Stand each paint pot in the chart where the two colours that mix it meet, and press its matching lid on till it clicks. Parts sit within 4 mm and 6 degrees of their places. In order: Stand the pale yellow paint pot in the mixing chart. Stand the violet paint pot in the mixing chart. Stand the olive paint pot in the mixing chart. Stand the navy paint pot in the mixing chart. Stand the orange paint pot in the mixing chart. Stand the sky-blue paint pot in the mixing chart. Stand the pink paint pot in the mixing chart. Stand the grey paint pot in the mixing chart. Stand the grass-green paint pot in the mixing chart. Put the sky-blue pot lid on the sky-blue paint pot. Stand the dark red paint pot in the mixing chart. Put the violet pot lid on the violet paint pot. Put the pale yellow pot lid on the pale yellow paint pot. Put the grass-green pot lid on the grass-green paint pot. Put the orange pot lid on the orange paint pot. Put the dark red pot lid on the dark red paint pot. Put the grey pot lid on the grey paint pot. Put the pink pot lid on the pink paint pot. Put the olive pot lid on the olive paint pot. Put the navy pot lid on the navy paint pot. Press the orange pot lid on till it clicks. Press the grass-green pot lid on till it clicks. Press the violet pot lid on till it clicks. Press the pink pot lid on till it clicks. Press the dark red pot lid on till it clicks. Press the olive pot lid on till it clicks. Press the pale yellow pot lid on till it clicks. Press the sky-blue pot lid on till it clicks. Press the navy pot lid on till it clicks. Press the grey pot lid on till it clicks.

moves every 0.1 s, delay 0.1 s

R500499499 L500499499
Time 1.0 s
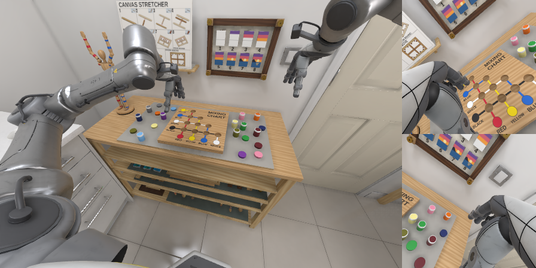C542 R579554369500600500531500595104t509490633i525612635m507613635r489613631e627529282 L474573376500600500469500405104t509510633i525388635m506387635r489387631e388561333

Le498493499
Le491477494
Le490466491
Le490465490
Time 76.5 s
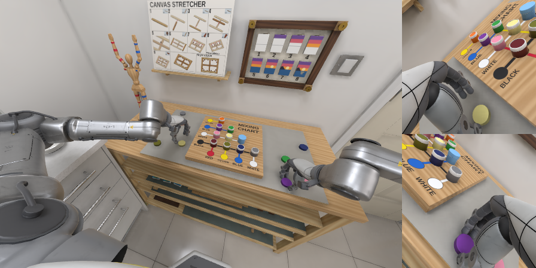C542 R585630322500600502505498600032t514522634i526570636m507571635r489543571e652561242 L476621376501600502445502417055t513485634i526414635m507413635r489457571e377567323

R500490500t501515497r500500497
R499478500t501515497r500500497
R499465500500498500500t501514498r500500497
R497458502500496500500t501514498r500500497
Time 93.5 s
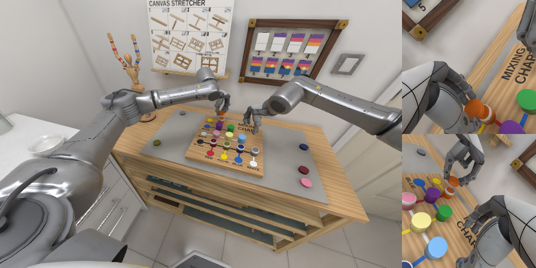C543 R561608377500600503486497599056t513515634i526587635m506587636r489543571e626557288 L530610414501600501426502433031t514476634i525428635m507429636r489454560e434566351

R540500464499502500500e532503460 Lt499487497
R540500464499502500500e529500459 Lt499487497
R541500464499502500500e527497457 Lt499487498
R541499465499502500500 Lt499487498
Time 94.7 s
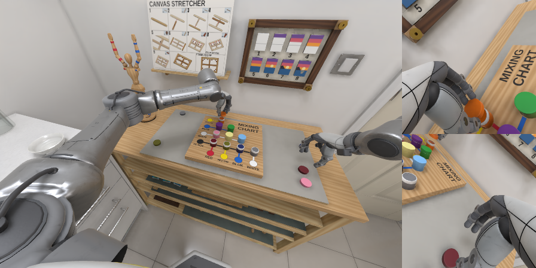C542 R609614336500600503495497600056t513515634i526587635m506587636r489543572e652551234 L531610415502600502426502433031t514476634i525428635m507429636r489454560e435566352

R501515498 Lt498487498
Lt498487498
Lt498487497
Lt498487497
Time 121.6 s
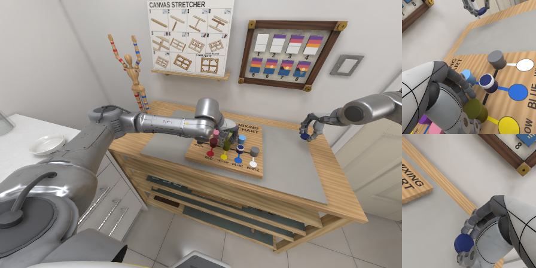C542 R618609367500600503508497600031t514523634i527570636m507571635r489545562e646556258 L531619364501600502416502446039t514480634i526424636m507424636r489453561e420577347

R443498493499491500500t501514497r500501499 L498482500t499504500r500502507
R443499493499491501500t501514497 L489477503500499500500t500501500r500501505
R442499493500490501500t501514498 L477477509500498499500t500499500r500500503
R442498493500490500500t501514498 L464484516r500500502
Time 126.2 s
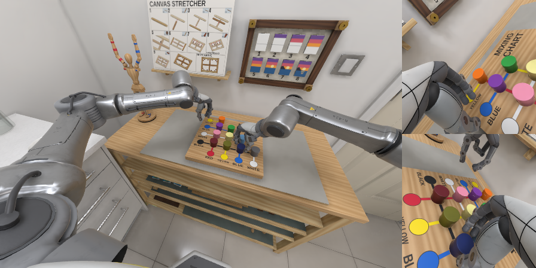C543 R546618359499600502464498593044t513518635i526578636m507579635r489545562e628565285 L507608402502600501429502429029t515474634i526428636m507429636r489457571e406564344

R503480498t500500499r500499506 L543500521501495500500t501495500i500506500m500507500e550503516
R514476496500501500500t500502500i500501500r500499505 L540500520501494500500t501495500i500506500m500507499e549503513
R527479494500502500500 L535503517501494500500t501495500i500506500m500507499
R539486492r500499502 L526507512501496500500t501495500i500507500m500506500
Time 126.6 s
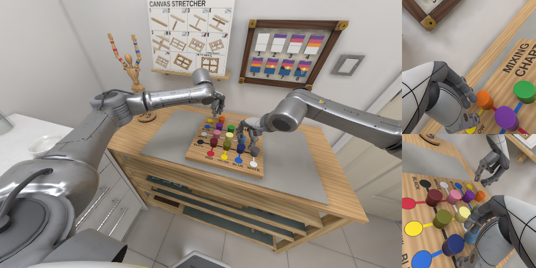C543 R550611358499600502465498594051t513517634i525584635m507584635r489544570e630561284 L525609411501600501435501424015t516468634i526436636m507438636r489457571e426565350

R546493491500501500500 L516510507501497500500t501495500i500507500m500505500
R548498491500501500500 L506507503t501495500i500507499m500504500
R548499491500502500500 L501502500501499499500t501495500
R548499491500502500500 Lt501495500
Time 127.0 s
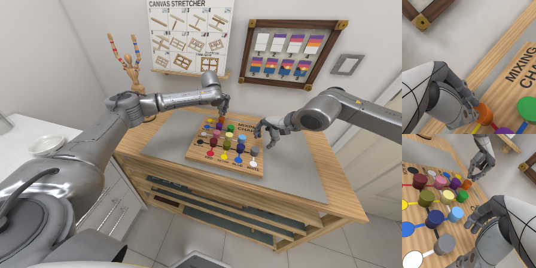C543 R572608354499600502468497595050t513518634i526584635m507584635r489543571e641558267 L530612414501600501438502421000t517461634i526445635m507445636r489457571e435568351

R548499491 L499499499t501495500
R545499491500502500500 Lt501495500
R540500492 Lt500497499i499502500m500502499
R532500494 Lt501493497i499504499m499504498r500500498
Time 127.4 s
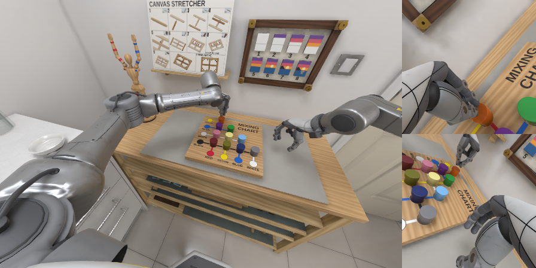C543 R589608351499600503470497595050t513518634i526584635m507584635r489543571e646557257 L530612415501600502438502421000t517457635i526445635m507445636r489457571e435568351

R522499496500501499500e504495490 Lt501490496i498506498m499505497r500500497
R511499498e501494497 Lt500496499i499502499m500501499r500500497
Re500498502 Lt500497499r500500497
Li500502499r500500497
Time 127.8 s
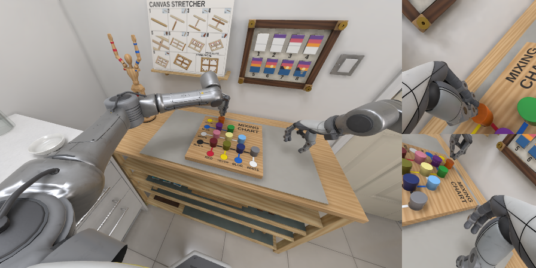C542 R597608350499600503471497596050t513518634i526584635m507584635r489543571e649555250 L530612415501600502438502421000t517456634i525445636m507446634r489457568e435568352

Lr500499498
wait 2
R497499499 L498499499
R496499499 L497499500
hold
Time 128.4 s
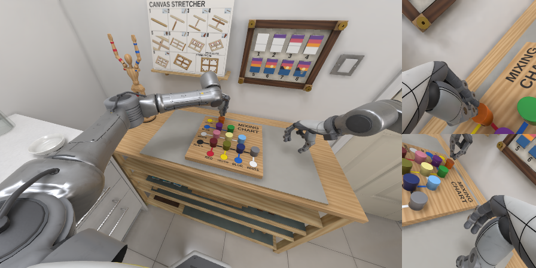C542 R597609350499600503471497596050t513518634i526584635m507584635r489543571e649555250 L530612415501600502438502421000t517456634i526445635m507446634r489456566e435568351

hold
hold
L499506499
L499513499
L499515499
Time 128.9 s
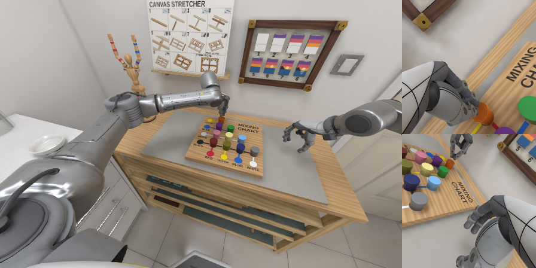C542 R597608350499600503471497596050t513518634i526584635m507584635r489543571e649555251 L530613415501600502438502421000t517456634i526445635m507446634r489456566e435569351

L499511499
L499511499t500495499i499503499m500502500
L499513499t501491497i498505498m499504498r500500499
L499514500t501489497i498506498m499505498r500499497
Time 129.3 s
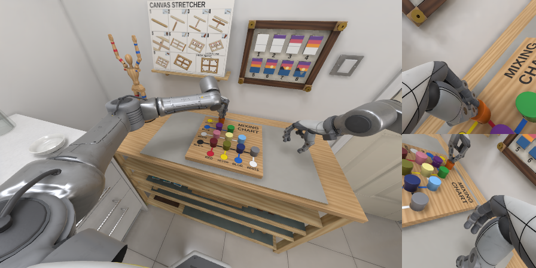C542 R597608350499600503471497596050t513518634i526584635m507584635r489543571e649555251 L530617415502600502438503421000t518456634i526445635m507446635r489456566e435571352

Lt501489497
Lt501489497r500499497
Lt501490496
L499511500t501491497i499505498m500502499r500499498
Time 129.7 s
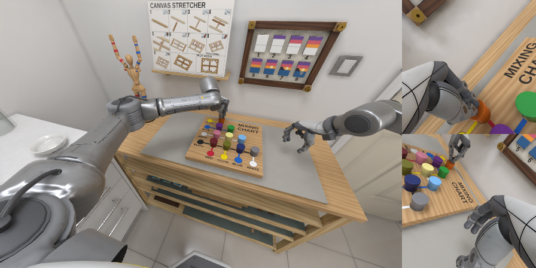C542 R597608351499600503471497596050t513518634i526584635m507584635r489543571e649555252 L530617416502600502438503421000t518455634i526446636m506448634r489454562e436571352

L499502499
L500492497t501490496m500503498
L506488485t501490496i498505498
R499497498500500500500 L513489471t501490496
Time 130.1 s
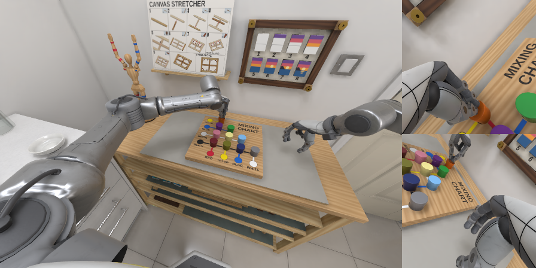C543 R597609350499600502471498596050t513518634i526584635m507584635r489543571e648555251 L530615414501600501438502421000t518454634i526446636m507447634r489454560e435570351

L516494463t501490497e502500500
L516498464t501490497
L514500471t501490497
L511503477t501490496
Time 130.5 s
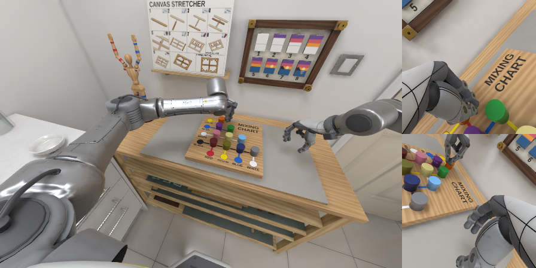C542 R597608350499600502471498596050t513518634i526584635m507584635r489543571e649555251 L537613400502600502438503421000t518454634i526445636m507447634r489454560e435570351

L506506485t501491496
L502508491t500498499i499502499m499500500
L500509496m500500501r500501501
L500509498m501500500r500501503
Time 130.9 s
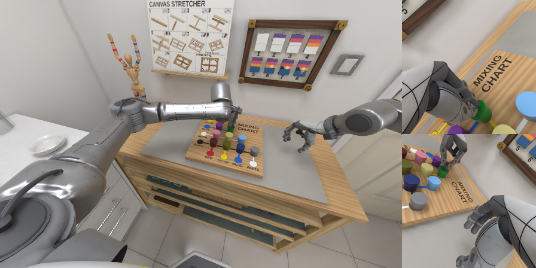C542 R597608350499600502471498596050t513518634i526584635m507584635r489543571e649555251 L540616395501600502438502421000t518455634i525445636m506447634r489454560e436572351

L499511499t500495499i499503499m500501499r500501504
L499513500t501491497i499505498m500503498r500500502
L499514500t501490497i499506498m499504498r500500499
Lt501490496r500499497
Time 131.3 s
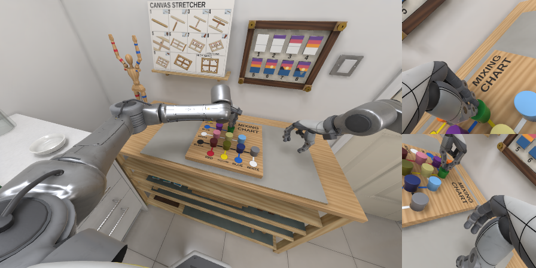C542 R597608351499600502471497596050t513518634i526584635m507584635r489543571e649555252 L540617395502600503438503421000t518455634i525445635m507447634r489455564e437574352

Lt501490497
Lt501490497
L499511499
L499502499
L496492500
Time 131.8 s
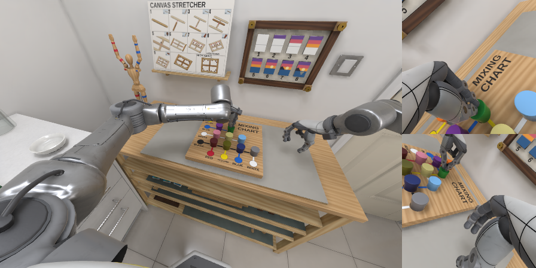C542 R597608351499600502471498596050t513518634i526584635m507584635r489543571e649555252 L540617395502600502438503421000t518454634i526445636m506448634r489454561e437574352

L482489505
L467489510t501491496r500500499
L463496510t501491496e472494496
L470500508t501491496
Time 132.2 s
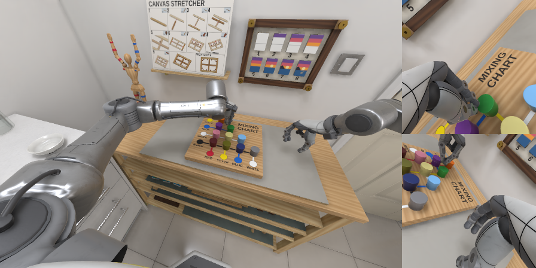C543 R596608350499600502471498596050t513518634i526584635m507584635r489543571e648555251 L533614397501600502438502421000t518454634i526445636m506448634r489454561e430572350

L483505505t501491497
L492508503t501491497
L497509501t501491497
L498509499t500498500i499502499m501500500r499499500
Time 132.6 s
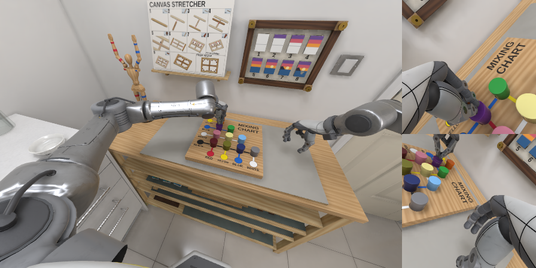C542 R597609350499600502471498596050t513518634i526584635m507584635r489543571e649555251 L525616400501600502438502421000t518454634i526445636m506448634r489454560e424572349

L499511499t500496499i499503499m500501500r500501502
L499513499t500492497i498505498m500503498
L499514499t501491497i498506498r500500501
Lt501491497r500499499
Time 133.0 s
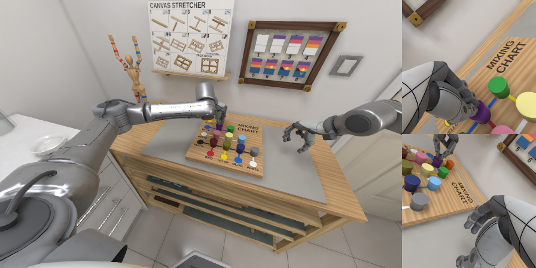C542 R597608351499600502471497596050t513518634i526584635m507584635r489543571e649555252 L525617401502600503438503421000t518454634i526445636m507447635r489454562e424573350

L498513500t501491497
Lt501491497
L498511500
L498501499
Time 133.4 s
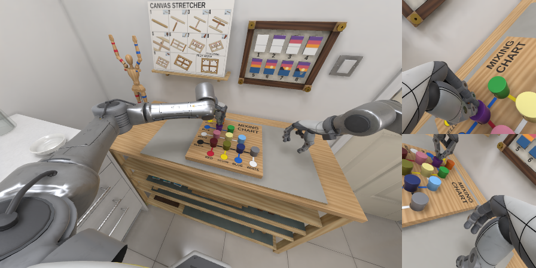C542 R597609351499600502471498596050t513518634i526584635m507584635r489543571e649555252 L525617401502600502438503422000t518454634i526445636m507447634r489454561e424573350

L497492496
L493488482t501491497
L489489466t501491497r500500499
L487496463t501491497e482499495
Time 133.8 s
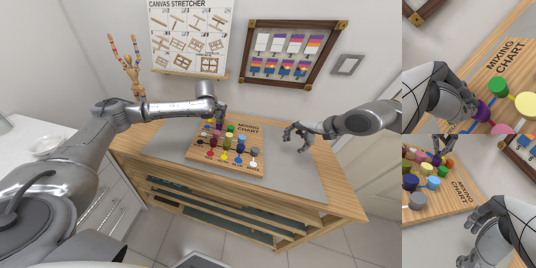C543 R597609350499600502471498596050t513518634i526584635m507584635r489543571e648555250 L524614397502600502438502421000t518454634i525445636m507447634r489454561e422571348

L489501470t501491497
L494506482t501491497
L498509492t501491496
L499510497t501491496
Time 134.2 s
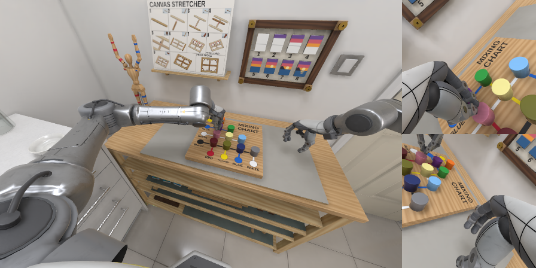C542 R597608350499600502471498596050t513518634i526584635m507584635r489543571e649555251 L520614385502600502438503421000t518454634i525445636m507447634r489454560e416572347

L499509498t500498499i500503499m500500501
L499510498t500496499i499503499m500501500r500501502
L499513499t500492498i499505498m499503499
Lt501491497i498506498m499504498r500500501
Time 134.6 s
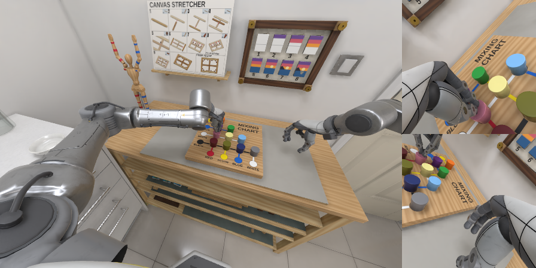C542 R597608350499600502471498596050t513518634i526584635m507584635r489543571e649555251 L520617385502600503438503421000t518454633i526445636m507447635r489454560e415574347

Lt501491497
L499513499t501491497r500499499
Lt501491497
L499511499
L499501499
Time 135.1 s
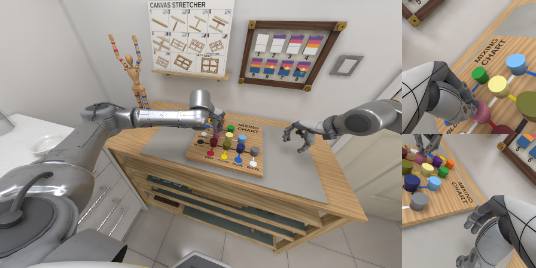C542 R597608351499600502471498596050t513518634i526584635m507584635r489543571e649555252 L520617386502600503438503421000t518454634i526445636m506448634r489453561e416574347

L498491496
L493488481t501491497
L488489466t501491496
L487496463t501491496e487498495
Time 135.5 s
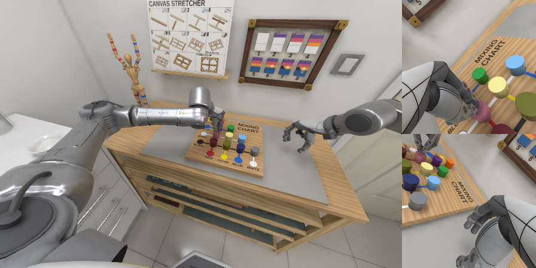C543 R597608350499600502471498596050t513518634i526584635m507584635r489543571e648555250 L519614381501600502438502421000t518454634i525445636m506448634r489453561e414572346

L490501471t501491496
L494506482t501491497
L497509491t501491497
L499510497t501491497
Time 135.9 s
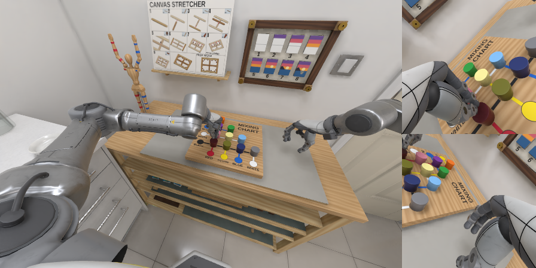C542 R597608350499600502471498596050t513518634i526584635m507584635r489543571e649555251 L515614370502600502438503421000t518454633i525445636m506448634r489453561e409573344

L499510499t500498500i500502499m501499500r500500499
L499510499t500496499i499503499m501500500r500501501
L499513499t501492498i499505498m500502499r500501502
Lt501491497m499504498r500500501
